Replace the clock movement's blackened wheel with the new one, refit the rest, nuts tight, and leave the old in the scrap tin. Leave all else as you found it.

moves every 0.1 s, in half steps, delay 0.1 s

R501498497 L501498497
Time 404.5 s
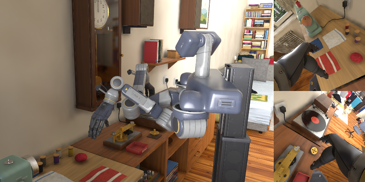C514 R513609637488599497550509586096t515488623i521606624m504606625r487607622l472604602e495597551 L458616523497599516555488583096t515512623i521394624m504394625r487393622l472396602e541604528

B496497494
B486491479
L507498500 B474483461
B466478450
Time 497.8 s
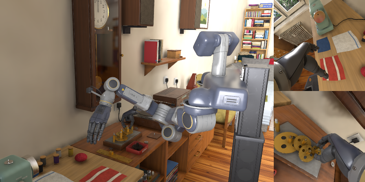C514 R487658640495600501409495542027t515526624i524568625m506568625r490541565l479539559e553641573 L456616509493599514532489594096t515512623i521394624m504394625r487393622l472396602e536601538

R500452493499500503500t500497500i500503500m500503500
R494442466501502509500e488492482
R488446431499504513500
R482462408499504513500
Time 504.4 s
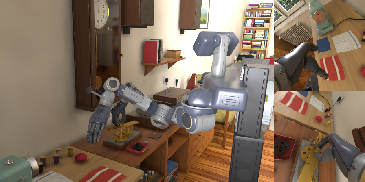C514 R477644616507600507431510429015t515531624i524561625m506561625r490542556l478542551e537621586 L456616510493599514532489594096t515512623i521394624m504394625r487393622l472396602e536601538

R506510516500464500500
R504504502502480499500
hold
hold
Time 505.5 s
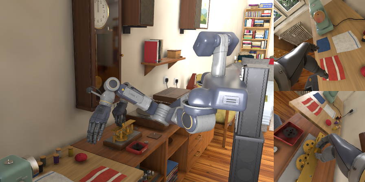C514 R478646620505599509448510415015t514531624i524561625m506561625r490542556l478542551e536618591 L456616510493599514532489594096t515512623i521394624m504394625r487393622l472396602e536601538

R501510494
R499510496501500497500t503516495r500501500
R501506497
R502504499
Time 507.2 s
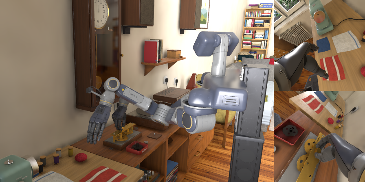C514 R478653620507599509448511415015t515530624i524561625m506561625r490543556l478542551e538620590 L456616510493599514532489594096t515512623i521394624m504394625r487393622l472396602e536601538

hold
R502500499t501513496i499495498m499495498
Rt500504499i500498499m500498499
Rt500499500i500501500m500501500
Rt500498500i500502500m500502500
Rt500497500i500503500m500503500
Rt500496500i500505500m500504500
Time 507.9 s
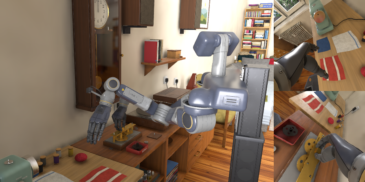C514 R478653620507599509448511415019t515528625i524562625m506563625r490543556l478542551e538621590 L456616509493599514531489594096t515512623i521394624m504394625r487393622l472396602e536601538

Rt500493500i500510500m500508500r500498504l501498504
Rt500495500i500511500r500499503l500499503
Ri500511501m500507501r500498507l501498506
Ri500508501m500505501r500500504l500499502
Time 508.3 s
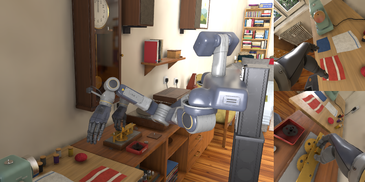C514 R478653620507599509448511415032t515522625i523570624m506570625r490542560l478540554e538620590 L456616510493599514532489594096t515512623i521394624m504394625r487393622l472396602e536601538

Ri500508501r500500504l501498503
Rr500500502l501499503
Rr500500502
Rr500500502
hold
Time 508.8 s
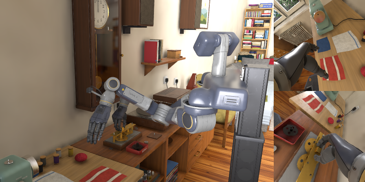C514 R478653620507599509448511415034t515522624i523571625m506572625r490541564l479538558e538620591 L456616510493599514532489594096t515512623i521394624m504394625r487393622l472396602e536601538

R500498493r500499501l500501501
R500480493i501507502r500499501
R504462495499504503500
R523460494499522510500i500499501m500498500e504518473
R547472491498540516500t500499500i500496499m500500499
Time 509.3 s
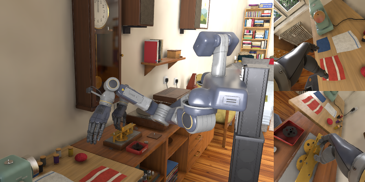C514 R478648620505600509445510417039t515522624i524578626m506574626r490540566l479539560e538622588 L456616509493599514531489594096t515512623i521394624m504394625r487393622l472396602e536601538

R573482487498544518500
R592490487497540517500i500498499m500501500e555574456
R601496486497538514500e575578476
R602502483497538514500e588576477
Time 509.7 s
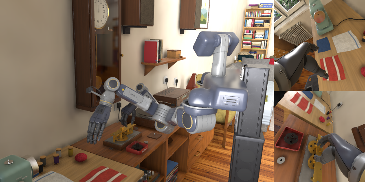C514 R492645617495600507423501436037t515521624i524574625m506573625r490540566l479539560e545634579 L456616509493599514532489594096t515512623i521394624m504394625r487393622l472396602e536601538

R598518481498542518500e599572458
R590532481497550521500e620570442
R568538486498546518500e625554446
R543540493497536514500e629536462
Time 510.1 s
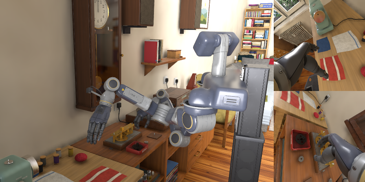C514 R513649613484598509407488465037t515521624i524573625m506574625r490540566l479539560e568650570 L456616510493599514531489594096t515512623i521394624m504394625r487393622l472396602e536601538

R528544496499532513500e649524485
R524544496499532513500e670512509
R518546498499528513500e668492528
R511542498498524511500e631480528
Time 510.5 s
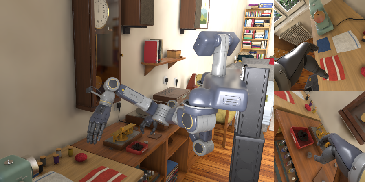C514 R520658612477596513403478491037t515521624i524573625m506573625r490540566l479539560e602656566 L456616509493599514531489594096t515512623i521394624m504394625r487393622l472396602e536601538

R505524497
hold
R499500498501500502500
hold
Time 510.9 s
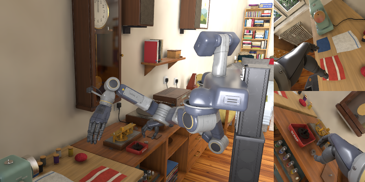C514 R522664612473595514404473501037t515521624i524573625m506573625r490540566l479539560e619653569 L456616510493599514532489594096t515512623i521394624m504394625r487393622l472396602e536601538

hold
hold
R493510504493500483500
R484524508483500468500
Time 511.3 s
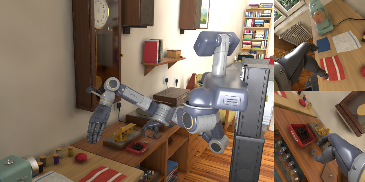C514 R521664612473595515404472501037t515521624i524573625m506573625r490540566l479539560e620653569 L456616510493599514532489594096t515512623i521394624m504394625r487393622l472396602e536601538

R480530506481500465500
R484532506482500466500
R493528504488500479500
R498524501t500504500i500496500m500495500
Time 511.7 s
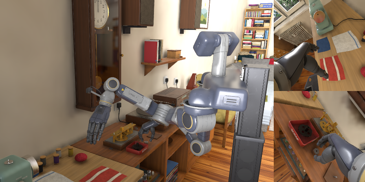C514 R518671614497600501400497503037t515521624i524573625m506573625r490540566l479539560e590656564 L456616509493599514531489594096t515512623i521394624m504394625r487393622l472396602e536601538

R502516499t500505500i500495500
Rt500505500i500495500m500495500
Rt500505500i500495500m500495500
Rt500504500i500495500m500495500
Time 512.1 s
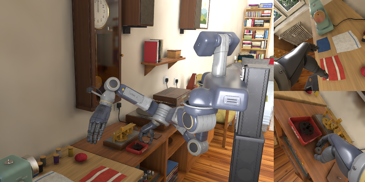C514 R518674614500600500400500503029t515525624i524569625m506569625r490540566l479539560e589656564 L456616510493599514532489594096t515512623i521394624m504394625r487393622l472396602e536601538

Rt500504500i500495500m500495500
Rt500505500i500495500m500494500
Rt500500499i500495500m500500499
Rt501507498i499497499m500497498r500500499
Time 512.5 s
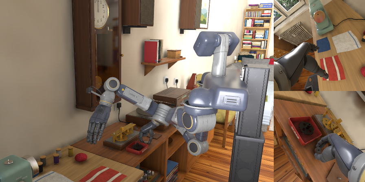C514 R518674614500600500400500503021t515528625i524564626m506564626r490540566l479539560e589656564 L456616509493599514532489594096t515512623i521394624m504394625r487393622l472396602e536601538

Rt501515496i499495498m500494497r500500497l500500497
Rt502518495i499494497m500492497
Rt501514496i499495498m500494498r500500497l501500497
Ri499494498m499493497r500500497l501501498
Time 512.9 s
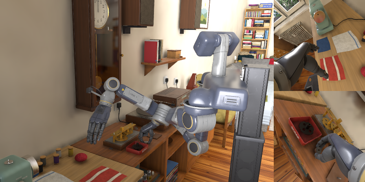C514 R518674614500600500400500503019t515529624i524563625m506564625r490540564l478539557e589656564 L456616509493599514532489594096t515512623i521394624m504394625r487393622l472396602e536601538

Rt501512497m499493498l501501498
Rr500500497l500500498
R502494499r500500497l500500498
R502476499500498500500
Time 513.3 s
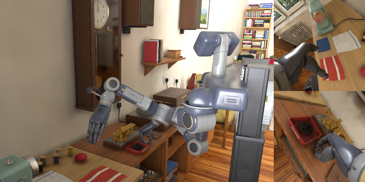C514 R518674614500600500400500503019t515529624i524563625m506564625r490540561l479540555e589656564 L456616509493599514532489594096t515512623i521394624m504394625r487393622l472396602e536601538

R499454498500494500500r500501497l500501498
R492430496500482500500
R483414492500472500500
R463412488500464500500t501515496i499493498m500492497r500501499l500501498
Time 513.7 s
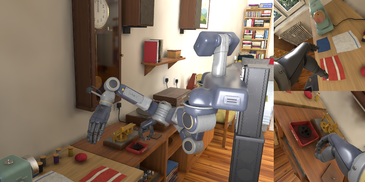C514 R517665614500600500400500497019t515529624i524563625m506564625r490541557l478541552e579654564 L456616509493599514532489594096t515512623i521394624m504394625r487393622l472396602e536601538

R444420484500460500500t501517495i499492498
R427440481502460499500t501518494m500491496r500501499e408448525
R415462477502464499500r499501499e427450517
R407480473500468500500t501516495r499501499e445456511
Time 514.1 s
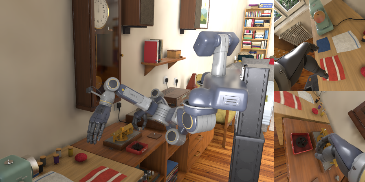C514 R505648611500600500405500468018t515530624i524563625m506564625r490542556l478542551e556644570 L456616510493599514532489594096t515512623i521394624m504394625r487393622l472396602e536601538

R405490472499472503500t502517494i498492497m500490496
R405496472499478503500r500501500
R405500472500480500500
R413504474501474502500t502518495
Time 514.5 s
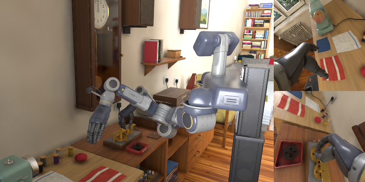C514 R484646606500600500415500448018t515530624i524562625m506564625r490543556l478542551e545634573 L456616509493599514532489594096t515512623i521394624m504394625r487393622l472396602e536601538

R425508478499472503500
R454514485499478503500
R483518492499488503500
R498512497499494503500
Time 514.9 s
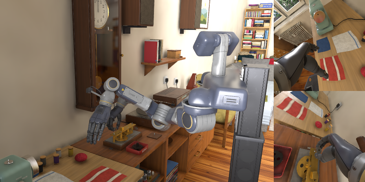C514 R468648602501600500426501433018t515530624i524562625m507564625r490543556l478542551e538625577 L456616509493599514532489594096t515512623i521394624m504394625r487393622l472396602e536601538

Rt501512497i499495499m499493498
hold
hold
R502502499m500493497
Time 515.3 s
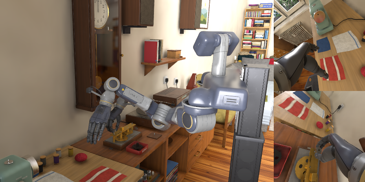C514 R468649602500600500428500430019t515529624i523563625m506564626r490543556l478542551e538626577 L456616509493599514532489594096t515512623i521394624m504394625r487393622l472396602e536601538

R502504499
R503504498
R504504495
R501502494
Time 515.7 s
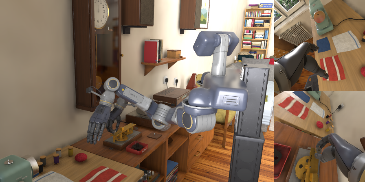C514 R468650602500600500428500431019t515529624i523563625m506564625r490543556l478542551e539626577 L456616509493599514532489594096t515512623i521394624m504394625r487393622l472396602e536601538

R498500497
R498500501
R499500503t502514496
R503500501
